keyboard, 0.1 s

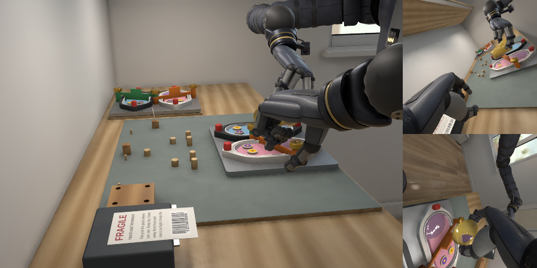R 177 229 803, -38 89 -26, 56 -1 -83, 54, tips 16 11 125, 24 81 126, 7 79 125, -10 43 56, -22 41 51. L 109 214 514, -23 91 34, 50 41 -76, 17, tips 15 -24 124, 15 -69 125, 6 -43 74, -10 -40 66, -21 -39 60. Base. Camera 360, -1 33 94, 100 3 0

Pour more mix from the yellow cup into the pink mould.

R> d1 f1 k1 j2 x15 L> x1
